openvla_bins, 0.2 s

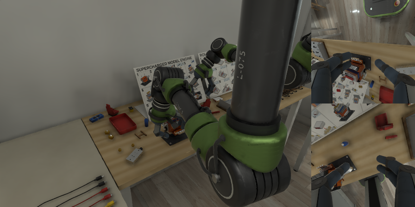R 228 -54 1038, -1 87 50, 98 -8 16, 59, tips 0 -39 145, 12 37 146, -12 38 146. L 67 99 769, 39 59 71, -81 58 -4, 51, tips 0 35 145, 12 -33 147, -12 -34 147. Base. Camera 1421, -3 -87 -50

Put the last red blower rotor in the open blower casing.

161 142 147 125 138 130 120 128 128 128 128 128 128 128 128 128 111 130 144 121 90 94 102 128 128 128 128 128 128 128 128 128 128 128 128
